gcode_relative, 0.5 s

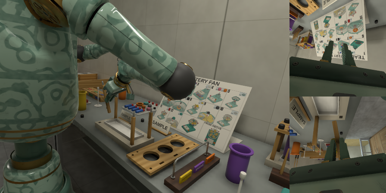R 319 18 155, -5 64 -77, -97 -22 -12, 11. L 520 -34 270, 48 -48 -73, 71 71 -1, 24. Base. Camera -97 -669 395, 66 71 -26, 74 -66 7

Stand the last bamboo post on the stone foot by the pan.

T1 G91 G1 X-16.0 Y30.8 Z-47.2 A9.2 B7.5 C-8.9 S0.0
T2 G91 G1 X-0.1 Y0.0 Z0.3
